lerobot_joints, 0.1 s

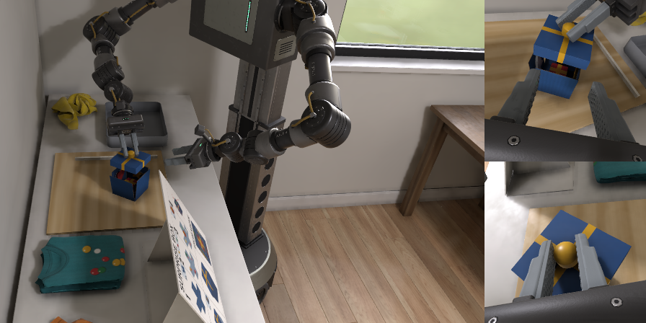R joints 43 34 -79 99 -21 -17 -127, 499 -29 164, 34 73 -60, 91 -42 0, 23. L joints 61 45 -123 112 21 -10 -126, 437 97 192, 39 -81 -44, -90 -43 0, 52. Torso joints 911. Base. Camera 1304 975 1040, -68 -48 -56, -65 75 14
{"right_j1.pos": 43.5, "right_j2.pos": 33.7, "right_j3.pos": -79.1, "right_j4.pos": 99.5, "right_j5.pos": -21.4, "right_j6.pos": -17.5, "right_j7.pos": -127.0, "right_grip.pos": 21, "left_j1.pos": 61.3, "left_j2.pos": 45.0, "left_j3.pos": -123.4, "left_j4.pos": 111.8, "left_j5.pos": 21.5, "left_j6.pos": -9.8, "left_j7.pos": -126.2, "left_grip.pos": 47, "t1.pos": 911.4, "forward.pos": 0.0, "left.pos": 0.0, "turn_left.pos": 0.0}

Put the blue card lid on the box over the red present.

{"right_j1.pos": 45.8, "right_j2.pos": 31.3, "right_j3.pos": -79.7, "right_j4.pos": 98.1, "right_j5.pos": -25.5, "right_j6.pos": -20.0, "right_j7.pos": -123.9, "right_grip.pos": 15, "left_j1.pos": 61.3, "left_j2.pos": 45.0, "left_j3.pos": -123.4, "left_j4.pos": 111.6, "left_j5.pos": 21.5, "left_j6.pos": -9.6, "left_j7.pos": -126.1, "left_grip.pos": 47, "t1.pos": 911.5, "forward.pos": 0.1, "left.pos": 0.0, "turn_left.pos": 0.0}
